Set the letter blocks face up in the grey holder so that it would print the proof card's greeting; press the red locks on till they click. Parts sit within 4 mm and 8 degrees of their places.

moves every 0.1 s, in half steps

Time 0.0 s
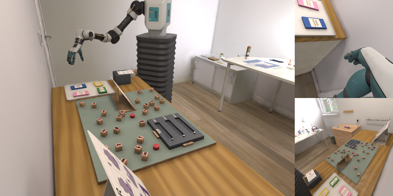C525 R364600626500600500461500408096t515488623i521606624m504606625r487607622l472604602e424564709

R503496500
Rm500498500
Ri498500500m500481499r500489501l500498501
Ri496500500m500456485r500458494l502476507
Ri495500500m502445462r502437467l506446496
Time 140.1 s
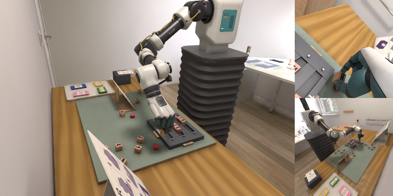C525 R520606409499600500560500420009t515529624i516562625m507545563r490542556l478541551e501551507

R545496546499440498500
R545496546499440498500
R545498546502440499500
R547500546502438499500
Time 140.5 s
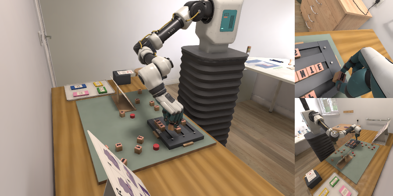C525 R529606418500600499588500452009t515529624i516562625m507545563r490542556l478541551e501550506

R547500546500438500500
R546500545500440500500
R545500546503440500500
R545502546503440500500
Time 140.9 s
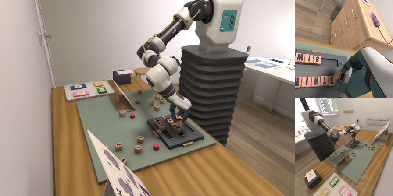C525 R540607429500600500600500499009t515529624i516562625m507545563r490542556l478541551e506555504

R541502541500446500500
R536502535500454500500
R528502529500462500500
R524506525501470502500
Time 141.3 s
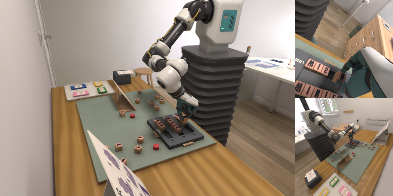C525 R547608436500600499594500533009t515529624i516562625m507545563r490542556l478541551e513561503

R517510517501480502500
R512514511500488500500
R504518505500494500500
R503520503
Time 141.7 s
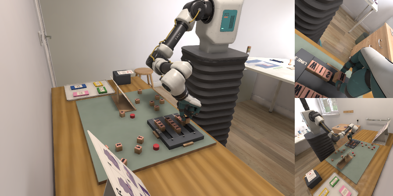C525 R549611438500600500590500543009t515529624i516562625m507545563r490542556l478541551e517565503

R501514502
hold
hold
hold
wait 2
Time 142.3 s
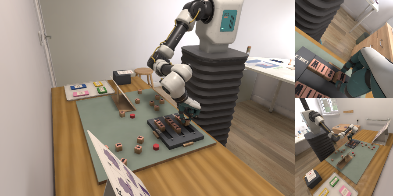C525 R549614438500600500590500543009t515529624i516562625m507545563r490542556l478541551e518566503

R502496499
hold
R502496499
hold
hold
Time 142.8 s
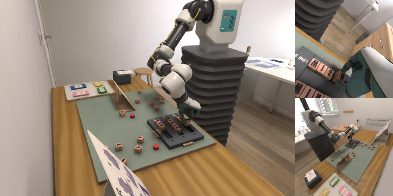C525 R549613438500600500590500543009t515529624i516562625m507545563r490542556l478541551e519566502

R501498502
R500500503500502500500
R500504503502504499500
R500506503502504499500
R501508504
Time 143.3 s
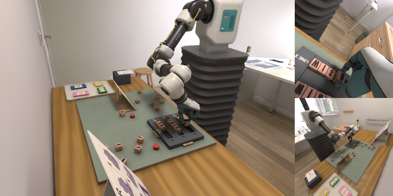C525 R548615438501600501591499541009t515529624i516562625m507545563r490542556l478541551e518566503

R501508504
R501508504
R500506503
R500504506
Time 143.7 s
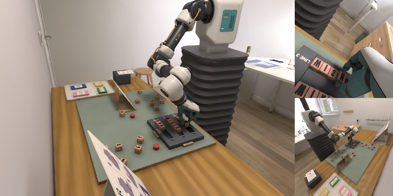C525 R548617439501600500591499541009t515529624i516562625m507545563r490542556l478541551e519566504

R500502506
hold
hold
hold
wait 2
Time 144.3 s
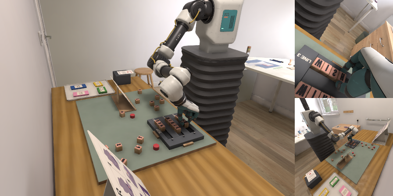C525 R548617439501600500591499541009t515529624i516562625m507545563r490542556l478541551e519566504

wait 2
R501500502t502513496i501488496
Rt501506499i501494499
R501500502t500499500i500501500
Rt500497500i500502500
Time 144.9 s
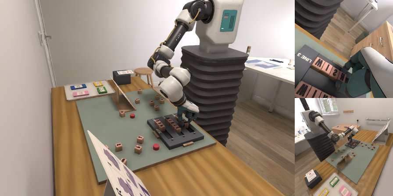C525 R548618439501600501591499541010t515529624i516563626m507545563r490542556l478541551e519566504

R501490502t500495500i500504500
R501480502
R501468502t500499500i500504500m500500502r500499501l500499501
R500464500499502498500m500499506r500497503l501498503
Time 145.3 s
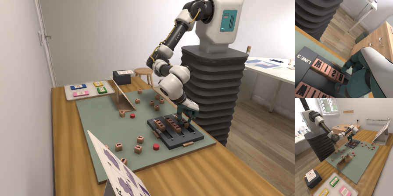C525 R548615439501600500591499541017t515524624i515567626m507545563r490542556l478541551e517565504

R489472496497506500500m500498507r500498506l501498505
R475482490496512498500m499499507
R456490482492522497500m499500505r500500503
R438494477489532496500r500500502l500500502
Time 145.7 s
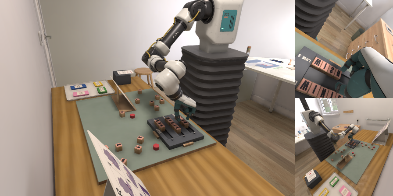C525 R543611437502600497594499533016t515525624i515569626m506543572r490540562l479539556e509559505

R423496471487538498500r500500502
R415496468485542497500m500501501r500500502l500500502
R409496465483544499500r500500502
R409496465482546500500m500500501r500500502l501500502
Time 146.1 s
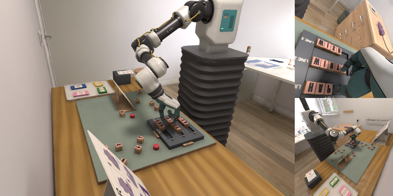C525 R526611430501599487600499505016t515525624i515569626m506544573r490540564l478539558e496545509

R411498463483546502500r500500502
R412498465484546503500
R412498465483546504500
R412496465484544506500
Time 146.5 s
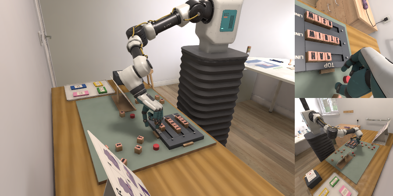C525 R509611423495597478597500476016t515525624i515569626m506543574r490540566l479539560e490533511

R413496463482544507500
R413498463484546509500
R413498463485546510500
R416498464487544509500
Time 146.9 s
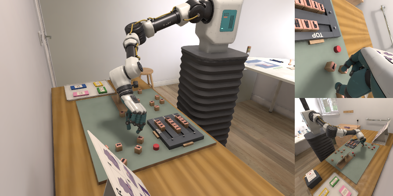C525 R490611415482594471585500447016t515525624i515569626m506543574r490540566l479539560e489531512

R423498466488540510500
R434498469491536511500
R448498476492530509500
R460498481494524508500
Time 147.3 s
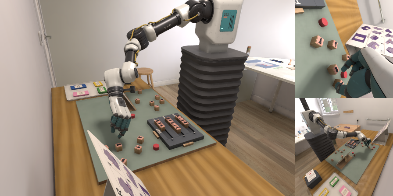C525 R472611408467590471566500425016t515525624i515569626m506543574r490540566l479539560e492537511

R476498487497516505500
R485496492498510504500
hold
hold
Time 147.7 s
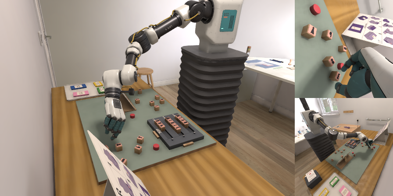C525 R468611406463589473559500420016t515525624i515569626m506543574r490540566l479539560e494541510

hold
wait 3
R505496503
hold
hold
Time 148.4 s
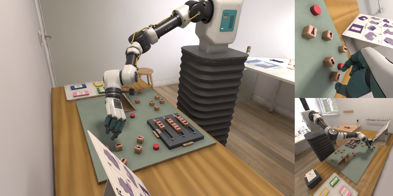C525 R468611406462588472559500420016t515525624i515569626m506543574r490540566l479539560e494541510

hold
R498498494
R494502484498500501500
R491506474
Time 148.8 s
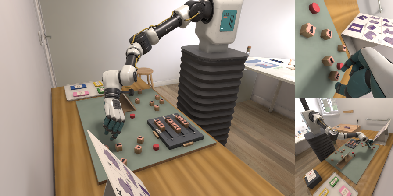C525 R467611404462588472559500420016t515525624i515569626m506543574r490540566l479539560e495543508

R488510471500498500500
R489512472500498500500
R495516478
R499524490
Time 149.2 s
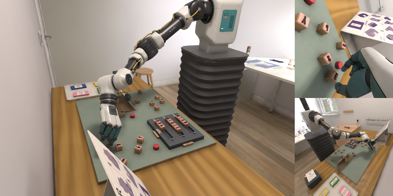C525 R464615398463588471560500420016t515525624i515569626m506543574r490540566l479539560e503547498

R503528500t500504501i500494500
R504522505
R504512505t500504500i500494500
R503502503t500506500i500493500
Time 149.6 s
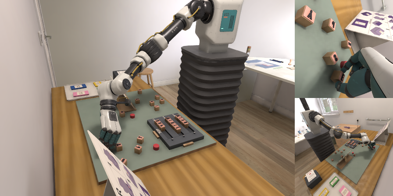C525 R464620398463588471560500420011t515528625i516564626m506543574r490540566l479539560e507549493

Rt500504499i500496499
Rt501509498i501491497m500500498r500500498l500500498
Rt501515495i502486494m500500497r500500497
R503488503t502515495i503485495l501500497
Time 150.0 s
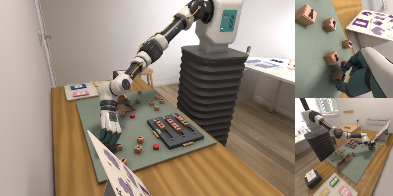C525 R464621398462588471560500420009t515529625i515563625m506543572r490540564l479539558e508549492

R504476502t502516495i503484495m500500497r500500497
R503458503m500500497r500500497l501501497
R505448506500498500500m500500497
R516450510500492500500m500500497r500500497l500500498
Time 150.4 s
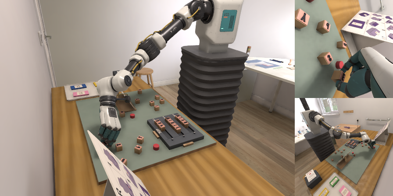C525 R464614398462588471561500420008t515530624i516562626m506544569r490540561l479540555e504547497

R531458515500484500500m500500497l500500498
R552470524500472500500m500500497r500501497l500500498
R569480531500462500500
R587490537500452500500m500500497l500501498
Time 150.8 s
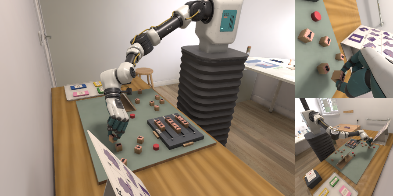C525 R474609402468588465574500432008t515530624i516562626m506544565r490541558l479540553e496541505

R593494538500448500500
R599496539500444500500m500501498r500501499
R599496539502444499500
R600496540502444499500l500501499
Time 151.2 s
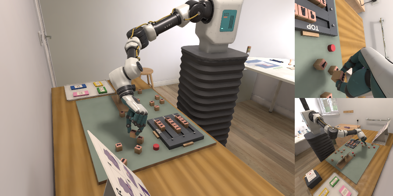C525 R491609408480588457591501460009t515530624i516562626m506544563r490541557l478541551e491535510

R599496542500446500500t502515496r499501499
R599496542500448500500
R598496540502448499500
R599496539502450499500
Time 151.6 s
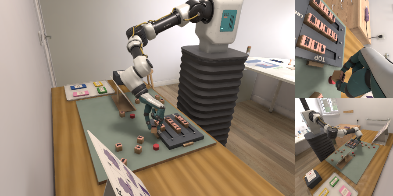C525 R514608417499588453600501500009t515530624i516562626m506545563r490542556l478542551e491535511

R600498540499454498500
R600498543500458500500
R599498545502462499500
R590496541502470499500
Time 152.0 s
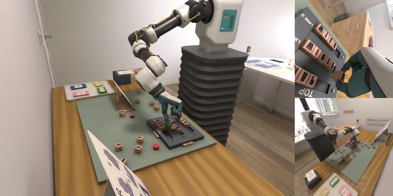C525 R534609426514588455595501530009t515530624i516562626m506545563r490542556l478542551e493541512

R579498537500478500500
R564500532500486500500
R550502528500490500500
R535508520
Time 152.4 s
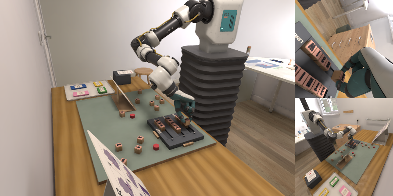C525 R547609432519588457591500541009t515530624i516562626m506545563r490542556l478542551e496547514

R522514513
R511520507502500499500
R504520502
R502514499
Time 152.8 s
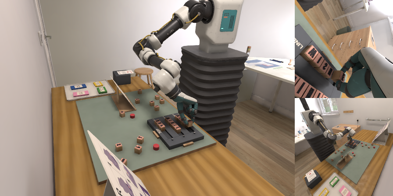C525 R551612434520588457591500542009t515530624i516562626m506545563r490542556l478542551e499552516

hold
hold
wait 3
R500498500
hold
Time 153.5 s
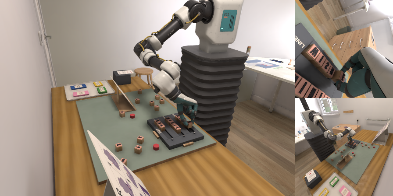C525 R551614434520588457591500542009t515530624i516562626m506545563r490542556l478542551e500553516

Rt503516496r500501500
hold
hold
R503500500500502500500
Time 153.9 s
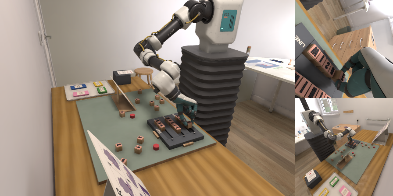C525 R550614434520588457591500542009t516530625i516562626m506545563r490543556l478542551e500553516

R503504500499504498500
R501508502499504498500
R500508503
R500508503
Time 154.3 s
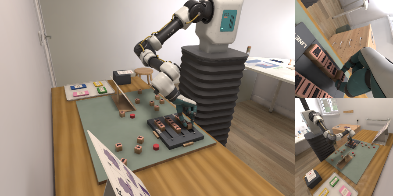C525 R550615434520588456591499540009t516530625i516562626m506545563r490543556l478542551e500554517

R501508504
R501506504
R501504504
hold
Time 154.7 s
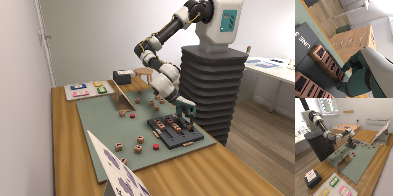C525 R550617435520588456591499540009t516530625i516562626m506545563r490543556l478542551e501554518

R501500502
hold
hold
hold
R501498502t501508498i501492498
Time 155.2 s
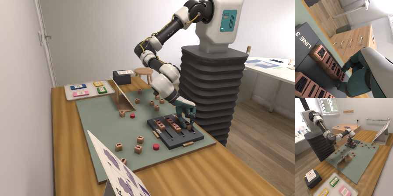C525 R550618435520588456591499541009t516530625i516562626m506545563r490543556l478542551e501555518

R501500502t501500500i500499500
Rt500498500i500502500
Rt500496500i500504500
R503490500t500495499i500506499m500500502r500499502l500499501
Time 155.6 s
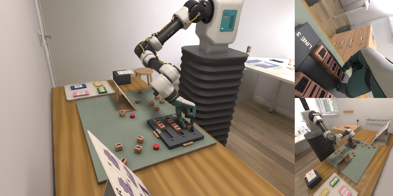C525 R550618435520588456591499540014t515527625i516566626m506545563r490543556l478542551e501555518

R503480500m500499506r500500504l501498505
R503470500t500498500i499502500r500499504l500499504
R502464499500502500500i499500500m500500506r500497504l501498504
R491470492501506502500t500501500m500500506r500497504l501499504
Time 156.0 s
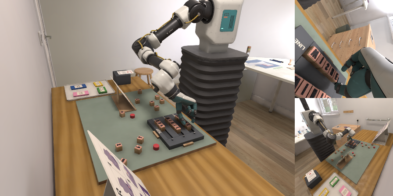C525 R550612435519588456592500540018t515524625i515569625m506544570r490541561l478539555e498550517

R478478487503512500500m500500502r500499505l501499504
R461486476504520502500m500500502l500501503
R449488468505528503500m500500502r500500502l500500501
R434488459508534503500r500500501l500500501
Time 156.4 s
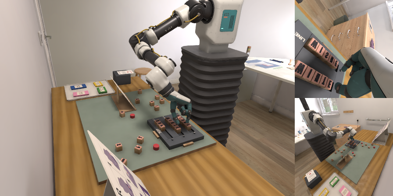C525 R542610430513589457596500528017t515525624i515569625m506543573r490540565l478539559e494543515

R425488456510538502500
R422490451510540502500
R422492451508542501500
R422494451508542501500
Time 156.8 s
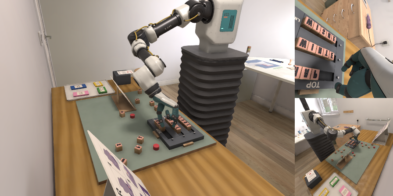C525 R526609421501592461600499500017t515525624i515569625m506543574r490540566l478539560e492539512

R422498451510542499500
R422500451510540499500
R423502453510540499500
R428502456508536501500
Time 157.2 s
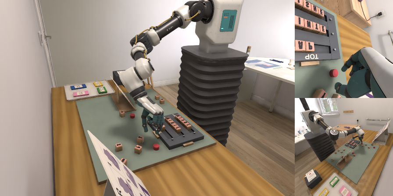C525 R508609411491595470596499471017t515525624i515569625m506543574r490540566l478539560e496543507

R439502463507532499500
R450500469504526499500
R462500477504520499500
R474498485503514500500
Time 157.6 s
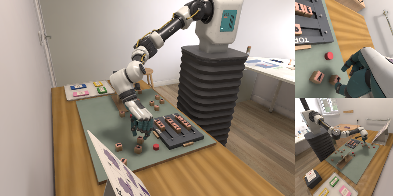C525 R496610404488596477588500453017t515525624i515569625m506543574r490540566l478539560e501546500

R486498493503508500500
R495498497500504500500
R500496500
hold
